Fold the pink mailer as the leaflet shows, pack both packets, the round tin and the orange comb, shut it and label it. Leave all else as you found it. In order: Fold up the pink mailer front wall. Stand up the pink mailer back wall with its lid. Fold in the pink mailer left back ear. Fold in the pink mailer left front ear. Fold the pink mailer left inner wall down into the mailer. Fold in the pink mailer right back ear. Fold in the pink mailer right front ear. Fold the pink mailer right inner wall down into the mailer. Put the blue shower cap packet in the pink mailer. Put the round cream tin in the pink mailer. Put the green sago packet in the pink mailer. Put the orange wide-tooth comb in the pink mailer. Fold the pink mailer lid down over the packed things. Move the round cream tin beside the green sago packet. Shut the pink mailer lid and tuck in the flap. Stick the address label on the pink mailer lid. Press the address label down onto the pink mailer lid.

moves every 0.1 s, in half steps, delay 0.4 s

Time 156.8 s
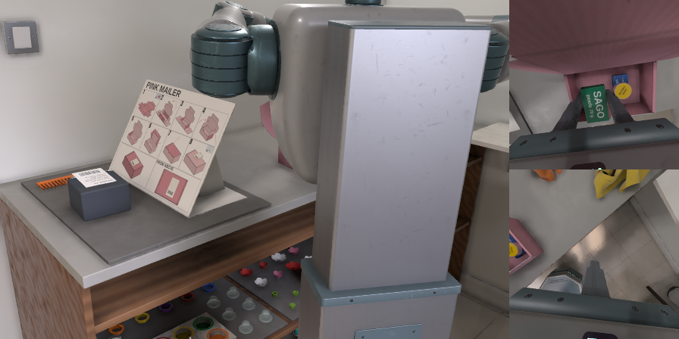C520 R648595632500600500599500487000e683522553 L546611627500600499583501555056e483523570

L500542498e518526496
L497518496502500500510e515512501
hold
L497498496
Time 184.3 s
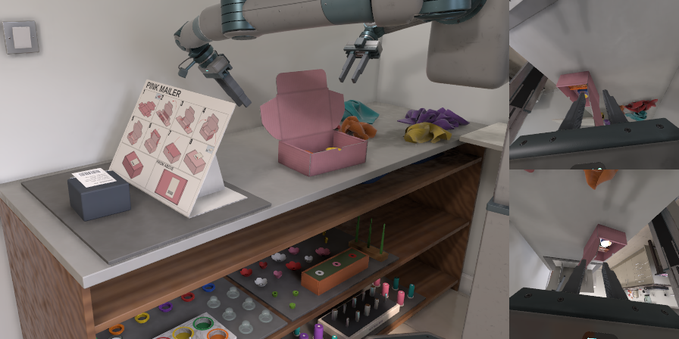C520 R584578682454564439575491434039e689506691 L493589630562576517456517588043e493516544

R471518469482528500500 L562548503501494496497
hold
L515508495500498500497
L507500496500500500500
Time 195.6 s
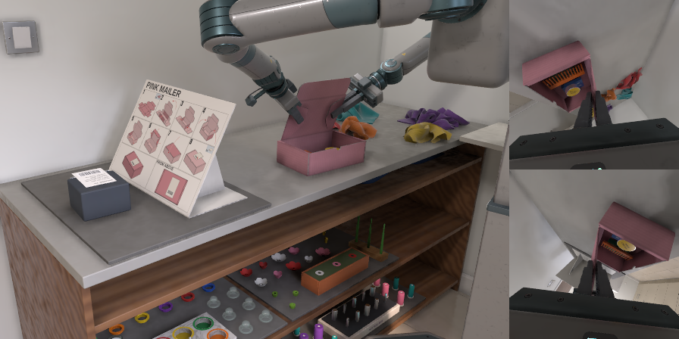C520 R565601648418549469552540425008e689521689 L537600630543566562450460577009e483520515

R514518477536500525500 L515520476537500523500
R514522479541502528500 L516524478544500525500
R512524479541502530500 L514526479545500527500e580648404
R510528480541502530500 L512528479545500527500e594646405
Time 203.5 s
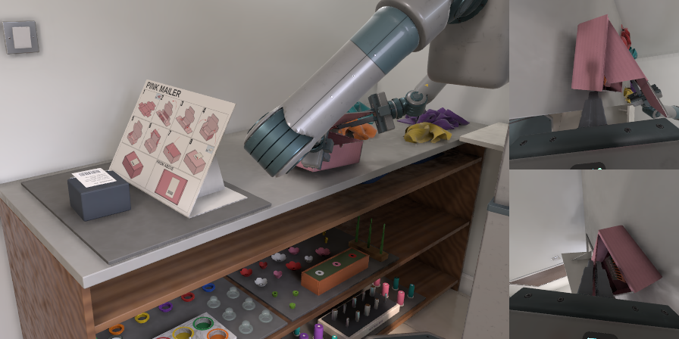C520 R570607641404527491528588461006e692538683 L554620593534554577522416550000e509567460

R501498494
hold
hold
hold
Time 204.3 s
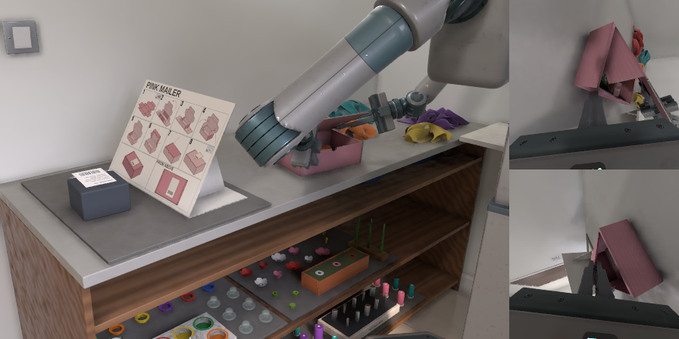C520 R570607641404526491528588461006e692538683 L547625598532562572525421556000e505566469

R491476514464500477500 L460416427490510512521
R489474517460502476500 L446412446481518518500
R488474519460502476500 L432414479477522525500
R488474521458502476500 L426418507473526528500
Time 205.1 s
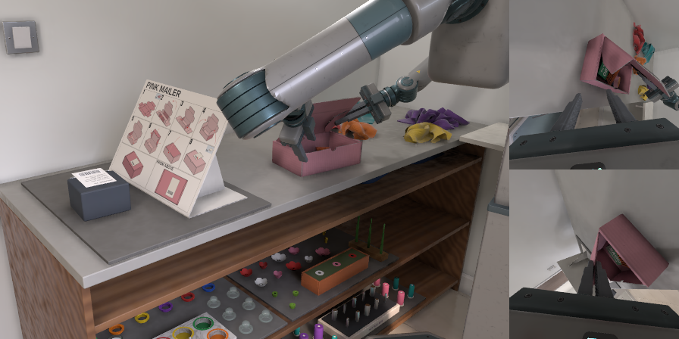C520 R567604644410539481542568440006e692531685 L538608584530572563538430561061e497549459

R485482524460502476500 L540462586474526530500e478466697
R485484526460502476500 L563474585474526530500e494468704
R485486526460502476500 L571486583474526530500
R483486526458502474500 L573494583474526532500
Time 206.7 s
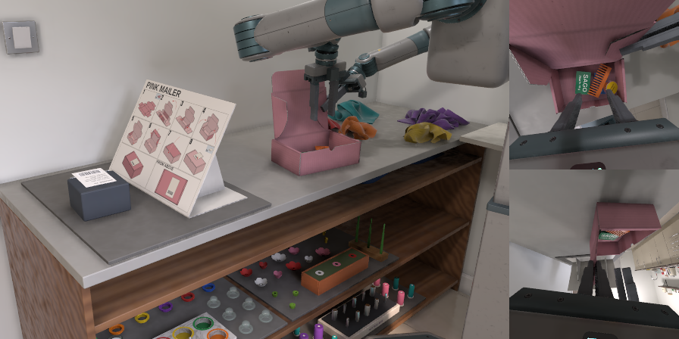C520 R558599659433549444554480418006e680529689 L556598628503599514585490552061e501530551

R500498498 L501498496
hold
hold
hold
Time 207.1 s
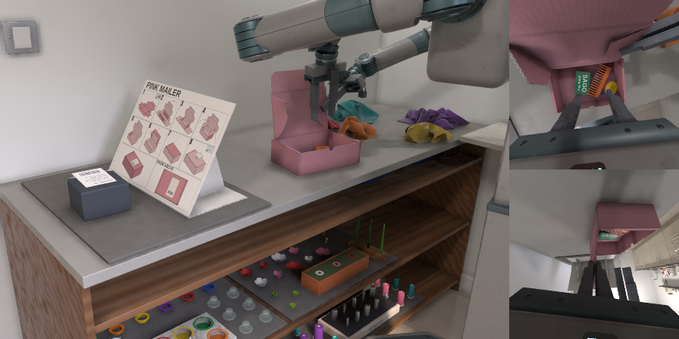C520 R558599659433549444554480418006e680529689 L556598628503599514585490552061e501530551

L508502500498486498506
L515506503496472499500
L524510505493460497500
L526510505494454499500
L528510506493454497500
L526510505491454498500
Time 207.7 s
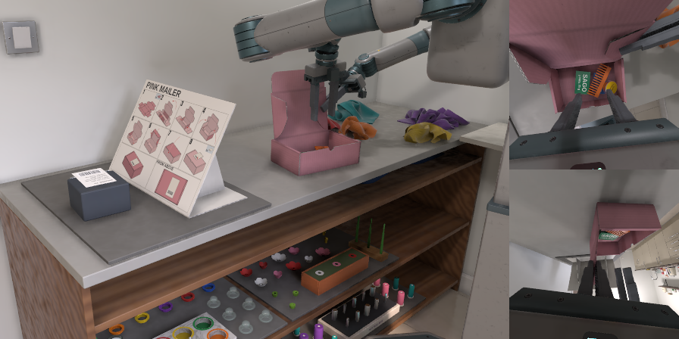C520 R558599659433549444554480418006e680529689 L556598628503599514584490553065e501530552

L526510507491454498500
L524510505492454500500
L526512507494454499500
L524512507494454499500
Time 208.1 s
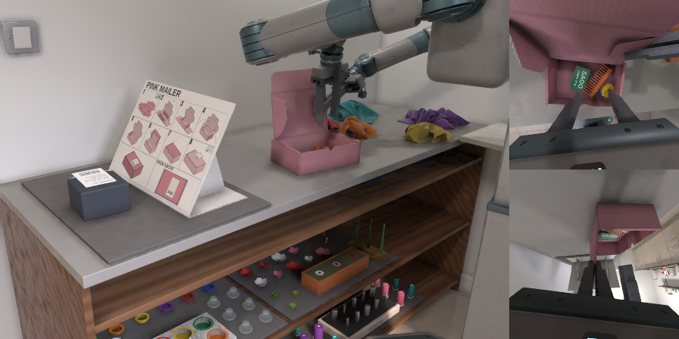C520 R558599659433548444554480418006e680529689 L560600629501599510569492572067e505533556

L524512509493454497500
L522512510491452498500
L522512510491452498500e536526523
L522514510491454498500
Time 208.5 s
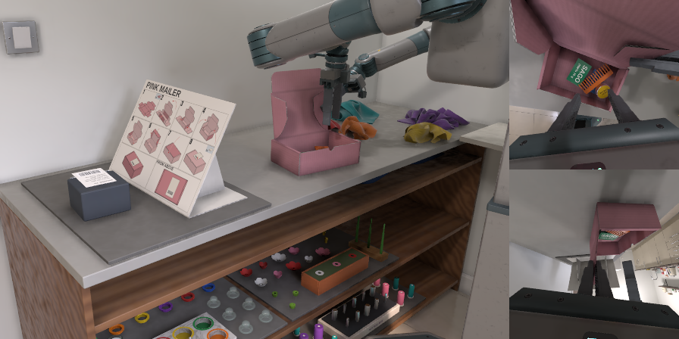C520 R558599659433548444554480418006e680529689 L563602631500600506549495587067e510535560

L523514512493454497500
L521514512494454499500
L520516510494454499500
L518522508494454499500
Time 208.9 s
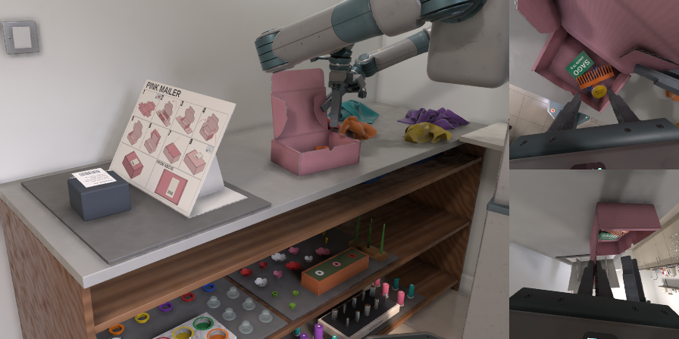C520 R558599659433548444554480418006e680529689 L567604632500600501524499597067e515538564

L513534505494460499500
L513546501494466499500
L508540498496478499500
hold
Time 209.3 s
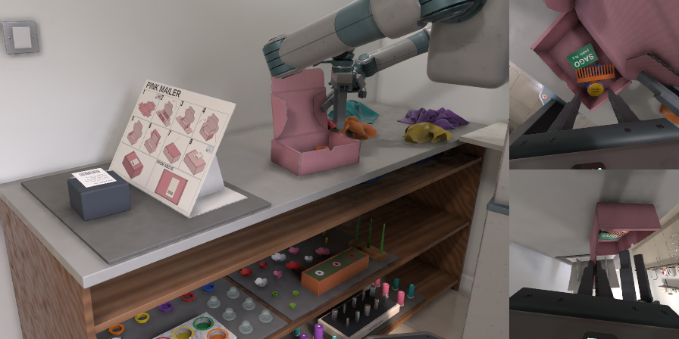C520 R558599659433548444554480418006e680529689 L571607635502600497499503600067e520542567

hold
hold
hold
hold
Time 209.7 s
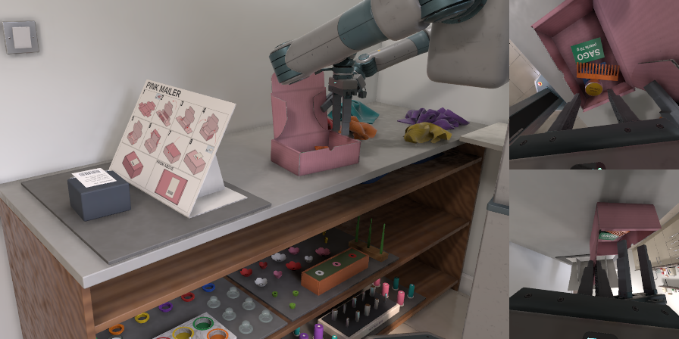C520 R558599659433548444554480418006e680529689 L573613636503600493478507597067e525546568

hold
hold
L499496496
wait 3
L502524491
L501548487
L503568487
L502570489
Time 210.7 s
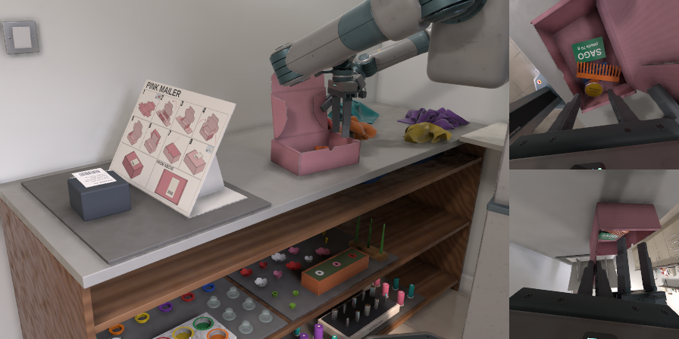C520 R558599659433548444554480418006e680529689 L573614636504600493477507597067e525547568

L504570491
L503566493e520536490
L503548493
hold
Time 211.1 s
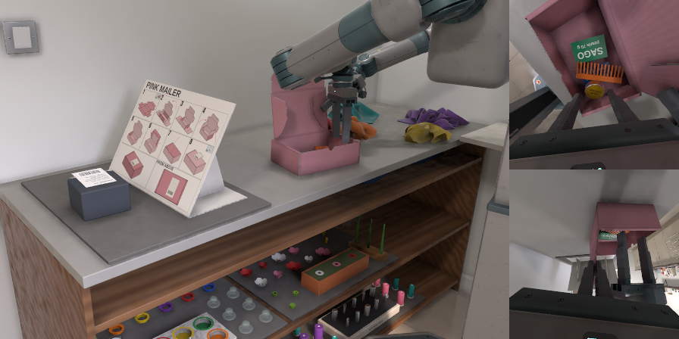C520 R558599659433548444554480418006e680529689 L573620635504600493477507597067e525550567

L501512496502500502497
hold
L500502498502500502497
hold
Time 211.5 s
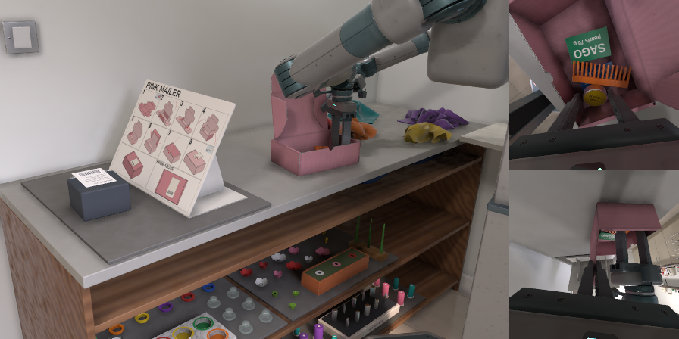C520 R558599659433548444554480418006e680529689 L573630634504600493477508597067e528555565

L500496498502500500497
hold
L500498498500500500497
L502498498500500500500
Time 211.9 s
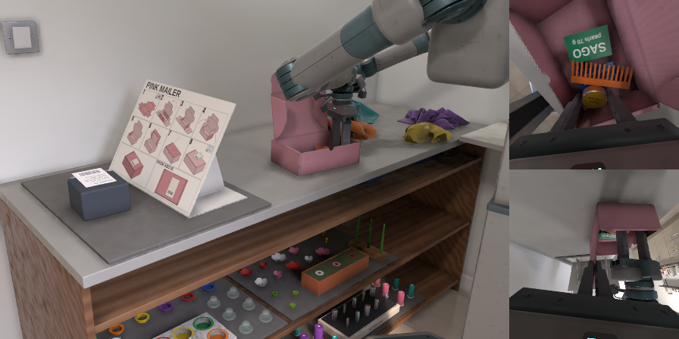C520 R558599659433548443554480419006e680529689 L573632634503600493477507597061e528556565

L501494496
L497478495
L490460492
L483446487
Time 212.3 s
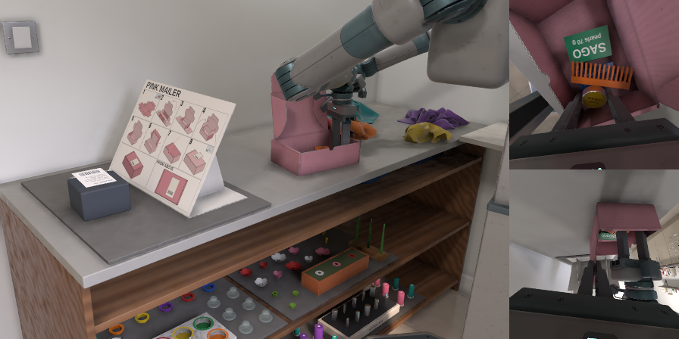C520 R558599659433549444554480418006e680529689 L573632634504600494477507597058e528556564

L481444486
L485458487
L492474491
hold
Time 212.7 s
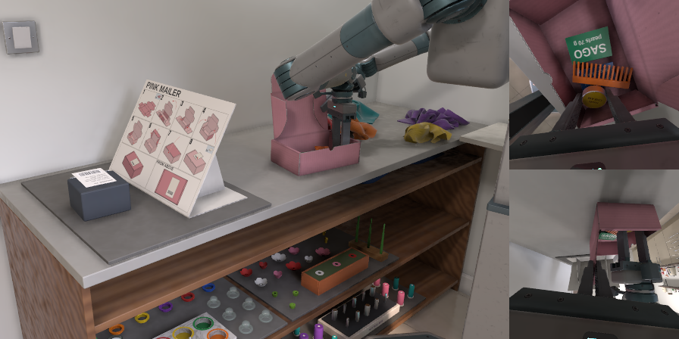C520 R558599659433548444554480418006e680529689 L573630633504600494477507597058e527555564

hold
hold
hold
L474496491504502497500
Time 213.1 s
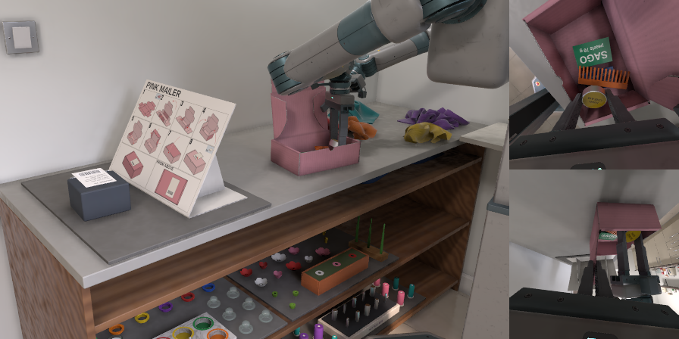C520 R558599659433549444554480418006e680529689 L570623632504600494477507597058e523552563

L447494482505504495500
L424494477507506492500
L417494473508508490500
L417500475508508490500
L417506475508508490500
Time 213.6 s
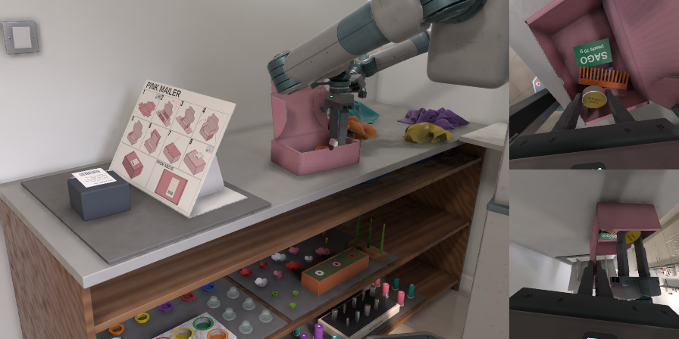C520 R558599659433548444554480418006e680529689 L570622632504600494477507597058e523551563

L428522478508506490500
L441534482506506491500
L465536487505504495500
L482528494
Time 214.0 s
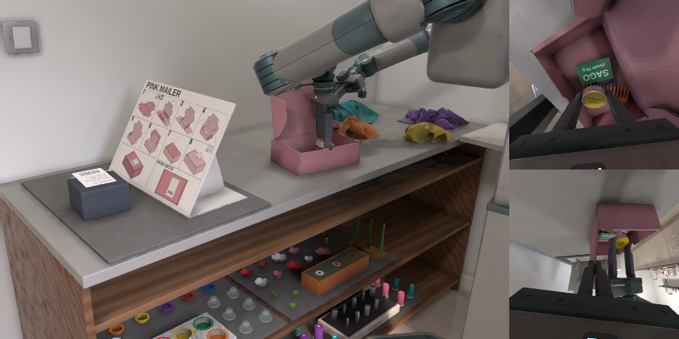C520 R558599659433549444554480418006e680529689 L557622628508600498481504598058e513550554

L493518495
L499514496
hold
L502506498500500500510
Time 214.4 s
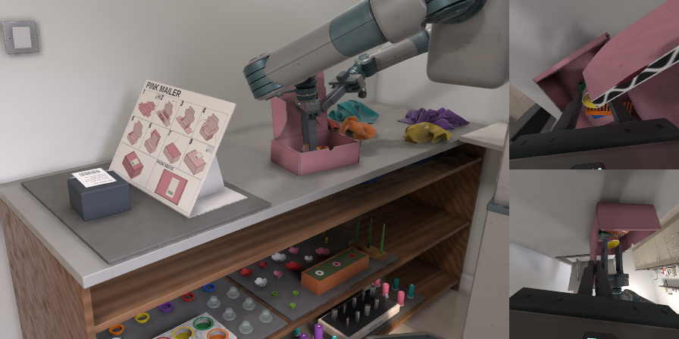C520 R558599659433548444554480418006e680529689 L547626626514599501484501599058e508552545

hold
L502502498
hold
hold
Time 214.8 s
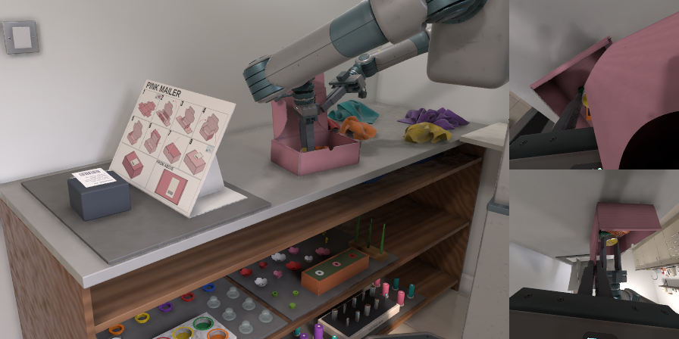C520 R558599659433548444554480418006e680529689 L546629626513599502485500599058e508553544

hold
L503450493e492486500
L504406489504502499500
L507384484516508497500
L510394478527514494500
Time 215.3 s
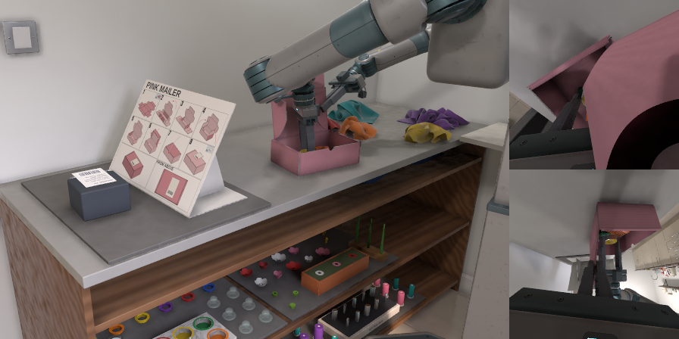C520 R558599659433548444554480418006e680529689 L546630626513599502485500599068e508553545

L513416467537518492500
L515430456543520491500
L519442447545522491500
R503498495500500502500 L521446443545524491460
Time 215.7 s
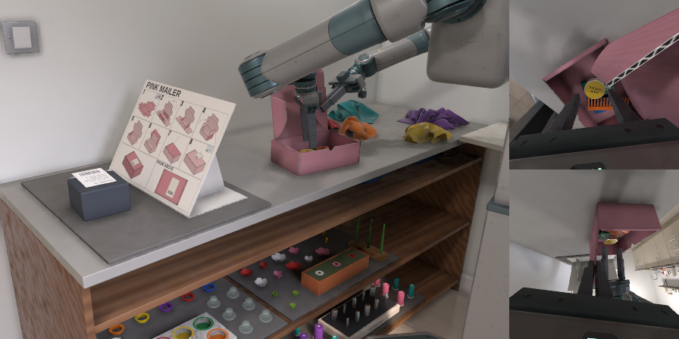C520 R558599659433548444554480418006e680529689 L547617624514599505487496599068e505550543

R508498488512500508500 L521446444545524493460
R516498478524500517500 L519442447547524492460
R518498470536500523500 L518436449547522492473
R520498467540500524500 L516430452547522490500
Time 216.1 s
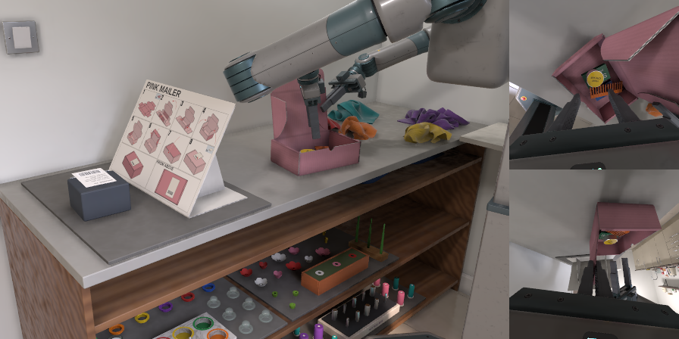C520 R558599659433549444554480418006e680529689 L549606618520594526497474596065e497549527

R520500467542498524500 L515426454545524491500
R518502470542498524500 L511424457545524491500
R516506470542498524500 L512422459547524490500
R516508470542498524500 L510426461545522491500
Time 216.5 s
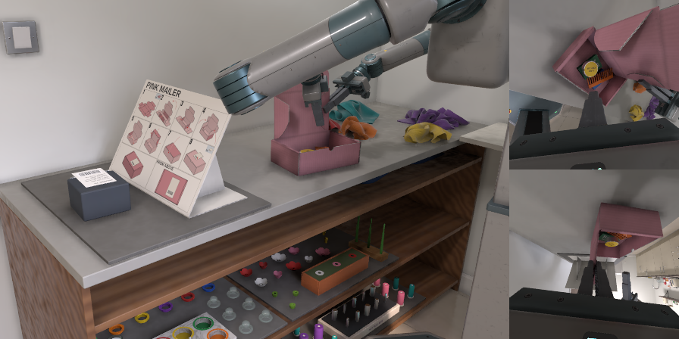C520 R560599656428550451555496416006e684528688 L552597610529584546508450586000e493551507

R516510470542498524500 L508446472533516493500
R516512470542498524500 L505468483
R516514470542498524500
R515518472542498524500 L502496498502500500500
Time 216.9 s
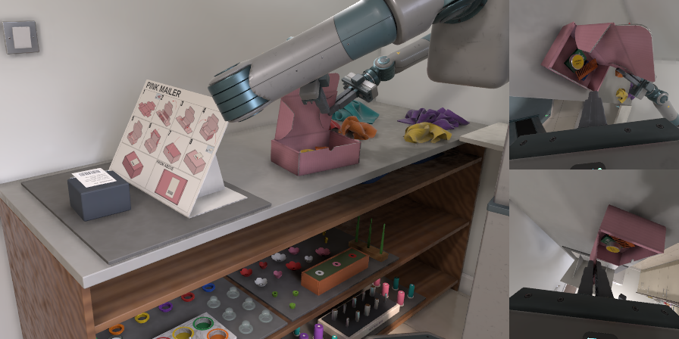C520 R563600652422550463553524419006e690527687 L554585603540568561515429569000e491550488

R515520474542498524500
R513522475542498524500 L502498498
R514524477541500522500
R512526477541500522500 L506500501
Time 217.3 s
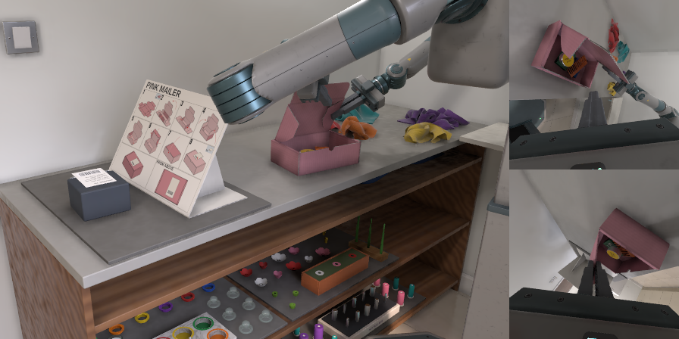C520 R565601648415545475548550428006e689522688 L554580600545560566517422560000e492548478

R512528479541500522500 L527508521
R510528481539498520500 L550518543
R507522486528498515500 L570526559
R504512491516498507500 L578530568
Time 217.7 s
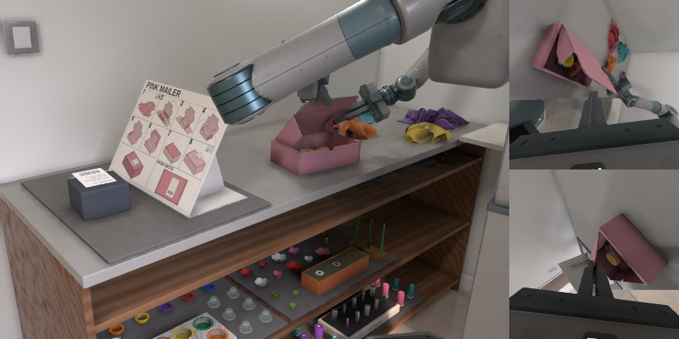C520 R567605644409537485539572442006e686525688 L554579600544560566516422560000e492548478

L580530569
L577532564
L564544532
L547562498
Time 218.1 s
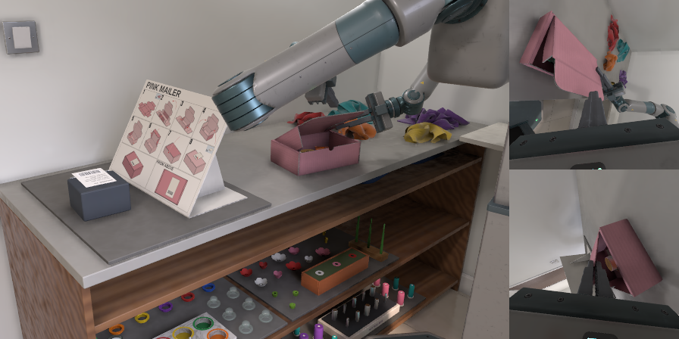C520 R569608642405529492530586458006e684533687 L562583607545560566516422560000e494553486

L530578475e529538471
L517586474e525532464
L504590491e522526477
L492594510
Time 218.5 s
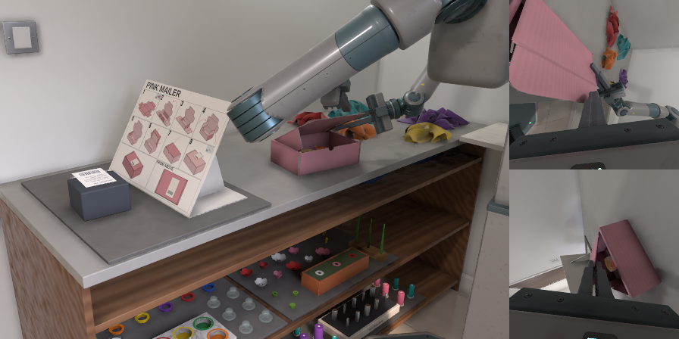C520 R569609642404528492529587460006e684534686 L573589616544560566517422560000e500564500

L478586533
L471574545
R498492498 L473550538
L481524525
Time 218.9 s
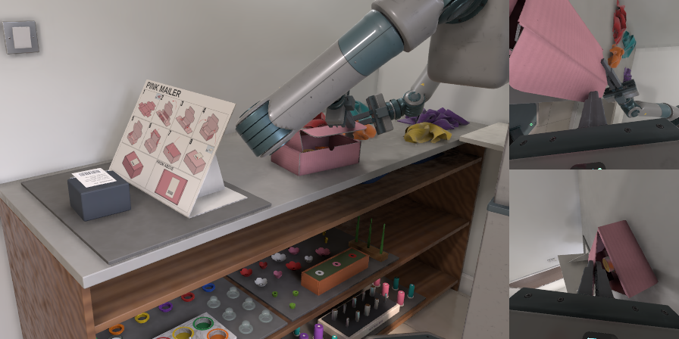C520 R569610641405530492531587462006e683534687 L576601614544559567516421559000e505570495

hold
hold
hold
R504506491505498505500 L494504501498500502500
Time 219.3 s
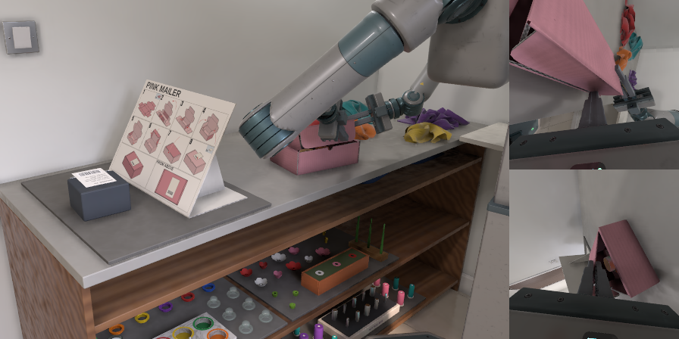C520 R569609642405530492530587460006e683533687 L573612620545560566516421560000e506572498

R504514489514498509500 L492508502498502502500
R505522487521498514500 L495506497
R507524486523498514500 L500502492500502500500
L502496491502500500500
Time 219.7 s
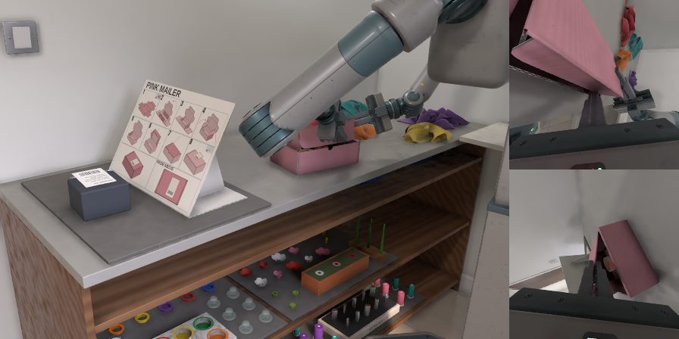C520 R569609642405529493530587460006e683534687 L572613621545560566516421560000e506571499

R506516491509498502500 L501486494502500502500
R506512491 L494450489496502511500
L481412490490506520500
L455400509486510530500
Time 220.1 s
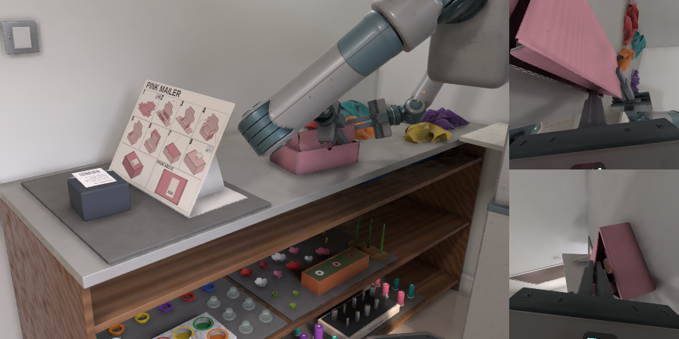C520 R569611642403522496522593470006e682538685 L572615620546561565518422561000e506571499

L432418535482512532500
L411450562481512535500
L400480580479512535500
L401510592479512535500
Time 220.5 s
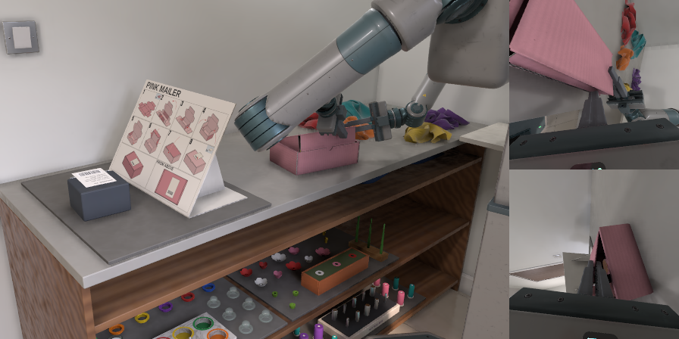C520 R569612641402521496521594473006e681540685 L571607618543566562524425562000e504568500

L406534597481512535500
L417556599481512535500
L428566593483510534500
L452570561487508525500
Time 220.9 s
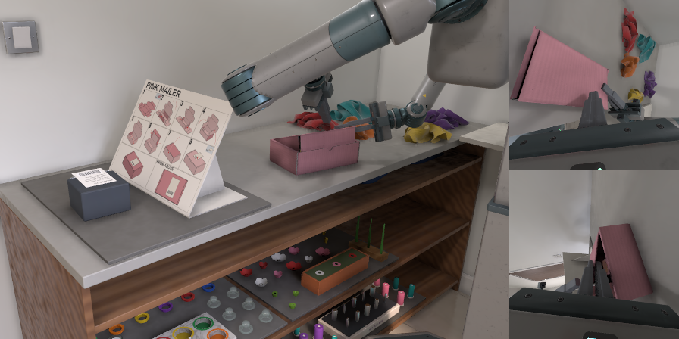C520 R569612641402521496521594473006e681540685 L557600628533579552541439567000e496554516

R505508495499498496513 L477564525
L494544501
hold
hold
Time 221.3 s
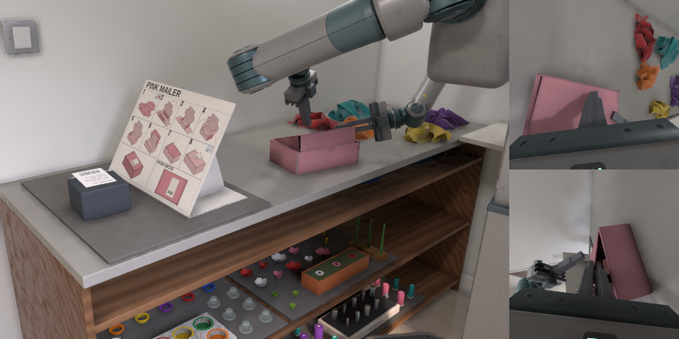C520 R569612641402521496521594473006e681540685 L544609645521589541556455570000e499546535

R505498495e495494503 L501508496
R532494497 L501508496
R563486499
R590480501
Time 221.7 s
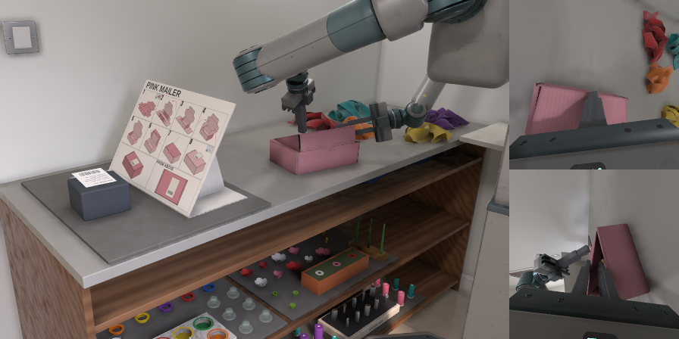C520 R569613641403522496522594473019e681540685 L543615646517590539558458570000e501546540

R601476503
R601476503
R595476503e584460482 L505502493500502502500
R567484500e564472484 L512476479499514504500
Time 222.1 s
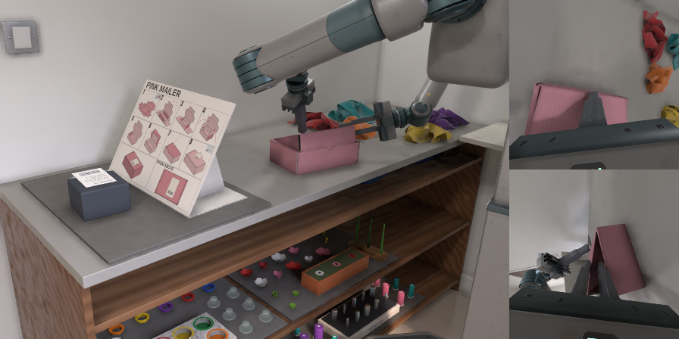C520 R575612641403522495523593473019e684538685 L543615647518590539558458570000e502546540

R538488498 L522448461500528508500
R514494497 L537432435500540510500
L547434412501546512500
L556446398498548511500
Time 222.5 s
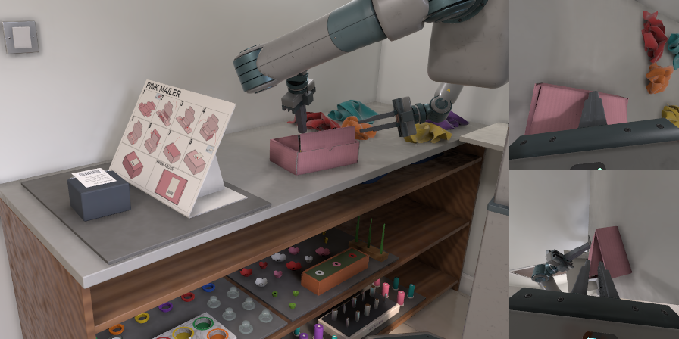C520 R591608642403522495523593472019e698531683 L543615646517590539559459569000e502546540

L558456396498546511500
L548482416497534507500
L533512444
L519536465
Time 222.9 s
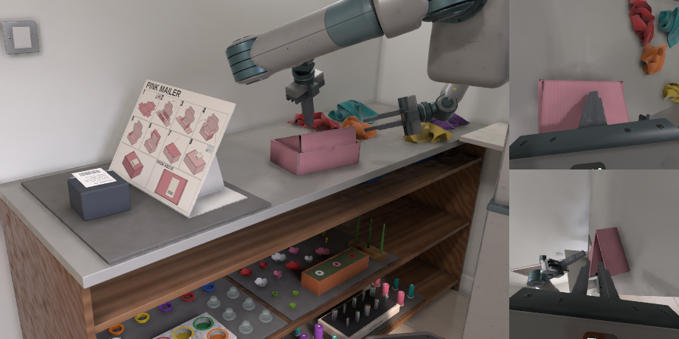C520 R594607642403522495523593473019e703529682 L548606637519591536574463555000e497541537

L513548475
L508546482500500500500
L507544484
L505540487
